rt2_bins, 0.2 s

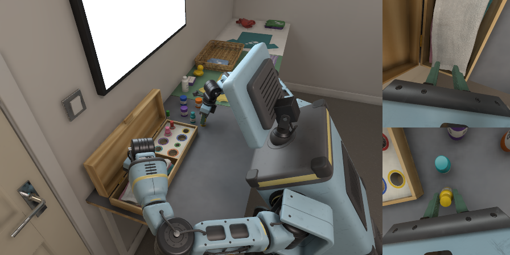R 545 -338 40, 21 1 -98, 1 -100 -1, 32. L 625 208 116, 25 0 -97, -97 -1 -25, 31. Base. Camera 205 697 899, 28 -71 -64, -93 -36 -2

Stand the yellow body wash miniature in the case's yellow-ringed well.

0 128 128 128 128 128 128 189 128 128 128 128 128 128 184 128 128 128
